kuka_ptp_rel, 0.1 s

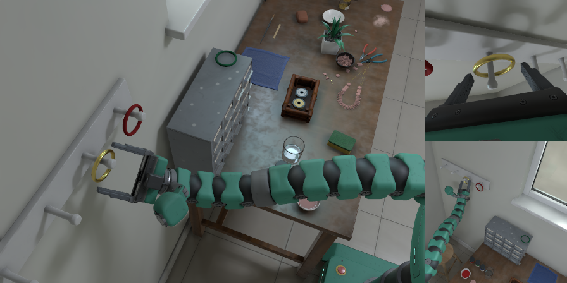R joints 4 25 -14 9 3 -19 -34, 920 290 1329, 74 35 58, -1 86 -51, 95. Torso joints 399. Camera 534 576 2069, 23 -50 -84, -92 -38 -2

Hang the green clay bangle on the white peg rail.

PTP_REL {A1 0.03, A2 -0.16, A3 -0.08, A4 0.28, A5 0.21, A6 -0.24, A7 0.08}
